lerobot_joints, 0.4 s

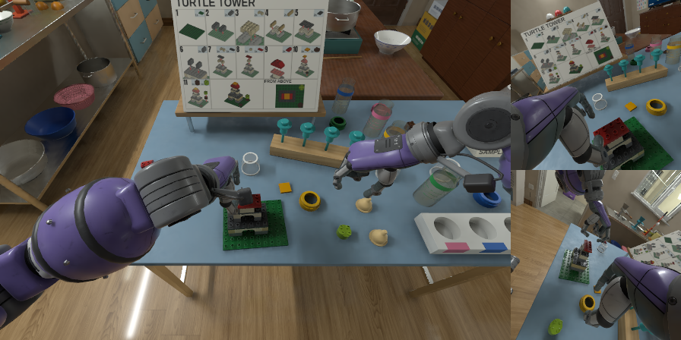R joints 56 66 -35 119 90 -66 -32, 413 -200 927, 0 0 -100, 34 94 0, 26, tips 16 19 124, 15 75 125, 7 43 74, -10 40 66. L joints 56 35 -54 134 17 -90 72, 416 40 900, 3 -23 -97, -100 0 -3, 22, tips 17 -21 107, 18 -71 108, 6 -45 65, -10 -42 59. Torso joints 439. Base. Head 0 52. Camera 158 -1 1315, 61 0 -79, 0 -100 0
{"right_j1.pos": 56.0, "right_j2.pos": 65.7, "right_j3.pos": -35.4, "right_j4.pos": 118.9, "right_j5.pos": 89.6, "right_j6.pos": -65.8, "right_j7.pos": -32.0, "right_grip.pos": 27, "right_thumb_x.pos": 15.5, "right_thumb_y.pos": 18.6, "right_thumb_z.pos": 124.0, "right_index_x.pos": 14.8, "right_index_y.pos": 75.2, "right_index_z.pos": 125.4, "right_middle_x.pos": 6.6, "right_middle_y.pos": 43.5, "right_middle_z.pos": 73.8, "right_ring_x.pos": -9.9, "right_ring_y.pos": 40.4, "right_ring_z.pos": 65.6, "left_j1.pos": 55.9, "left_j2.pos": 35.5, "left_j3.pos": -54.5, "left_j4.pos": 134.3, "left_j5.pos": 17.1, "left_j6.pos": -90.2, "left_j7.pos": 71.9, "left_grip.pos": 22, "left_thumb_x.pos": 17.1, "left_thumb_y.pos": -21.5, "left_thumb_z.pos": 107.1, "left_index_x.pos": 18.1, "left_index_y.pos": -71.5, "left_index_z.pos": 107.9, "left_middle_x.pos": 6.4, "left_middle_y.pos": -44.6, "left_middle_z.pos": 65.3, "left_ring_x.pos": -9.9, "left_ring_y.pos": -41.8, "left_ring_z.pos": 58.8, "t1.pos": 438.6, "forward.pos": 0.0, "left.pos": 0.0, "turn_left.pos": 0.0, "pan.pos": 0.0, "tilt.pos": 52.1}

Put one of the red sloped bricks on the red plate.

{"right_j1.pos": 56.0, "right_j2.pos": 65.7, "right_j3.pos": -35.4, "right_j4.pos": 118.9, "right_j5.pos": 89.6, "right_j6.pos": -65.8, "right_j7.pos": -32.0, "right_grip.pos": 27, "right_thumb_x.pos": 15.9, "right_thumb_y.pos": 18.9, "right_thumb_z.pos": 124.0, "right_index_x.pos": 14.8, "right_index_y.pos": 75.1, "right_index_z.pos": 125.4, "right_middle_x.pos": 6.6, "right_middle_y.pos": 43.6, "right_middle_z.pos": 73.5, "right_ring_x.pos": -9.9, "right_ring_y.pos": 40.4, "right_ring_z.pos": 65.1, "left_j1.pos": 58.1, "left_j2.pos": 54.7, "left_j3.pos": -46.0, "left_j4.pos": 130.8, "left_j5.pos": 43.2, "left_j6.pos": -69.4, "left_j7.pos": 47.9, "left_grip.pos": 22, "left_thumb_x.pos": 16.9, "left_thumb_y.pos": -21.5, "left_thumb_z.pos": 106.1, "left_index_x.pos": 17.0, "left_index_y.pos": -72.0, "left_index_z.pos": 107.8, "left_middle_x.pos": 6.4, "left_middle_y.pos": -43.8, "left_middle_z.pos": 73.4, "left_ring_x.pos": -9.9, "left_ring_y.pos": -40.7, "left_ring_z.pos": 64.9, "t1.pos": 438.6, "forward.pos": 0.0, "left.pos": 0.0, "turn_left.pos": 0.0, "pan.pos": -0.1, "tilt.pos": 51.9}
